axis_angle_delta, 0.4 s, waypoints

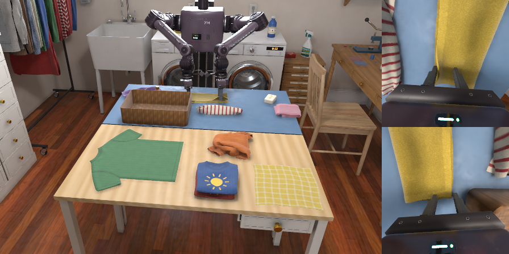R 542 -41 28, 8 8 -99, 99 14 9, 40. L 512 148 28, 8 2 -100, -99 -15 -9, 39. Base. Camera 2288 144 870, -85 -8 -51, -10 99 0

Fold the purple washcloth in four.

right position: -0.1 0.0 1.1; rotation: -0.19 -0.89 0.41 0.1; gripper: 4.4
left position: 0.1 0.0 1.0; gripper: 4.6
base: 0.0 0.0 0.0
